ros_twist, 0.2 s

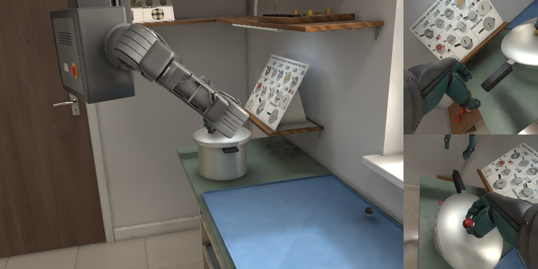R 458 64 199, 0 0 -100, 87 50 0, 15, tips 9 31 123, 24 62 125, 6 61 124, -10 43 56. L 565 324 245, 1 0 -100, -87 49 -1, 60, tips 15 -9 124, 21 -84 125, 4 -84 125, -12 -85 122. Base. Camera -391 -1280 687, 49 82 -31, 85 -53 -6

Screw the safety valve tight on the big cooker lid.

right_twist: {linear: {x: -0.001, y: 0.002, z: 0.020}, angular: {x: -0.01, y: 0.03, z: 0.11}}
right_gripper: {position: 0.013}
right_thumb: {thumb_x: -0.058, thumb_y: -0.096, thumb_z: 0.030}
right_index: {index_x: 0.010, index_y: 0.051, index_z: 0.015}
right_middle: {middle_x: 0.007, middle_y: 0.043, middle_z: 0.018}
right_ring: {ring_x: 0.000, ring_y: 0.000, ring_z: 0.000}
left_twist: {linear: {x: 0.000, y: 0.000, z: 0.000}, angular: {x: 0.00, y: 0.00, z: 0.00}}
left_gripper: {position: 0.060}
left_thumb: {thumb_x: 0.000, thumb_y: 0.000, thumb_z: 0.000}
left_index: {index_x: 0.000, index_y: 0.000, index_z: 0.000}
left_middle: {middle_x: 0.000, middle_y: 0.000, middle_z: 0.000}
left_ring: {ring_x: 0.000, ring_y: 0.000, ring_z: 0.000}
cmd_vel: {linear: {x: 0.000, y: 0.000}, angular: {z: 0.00}}
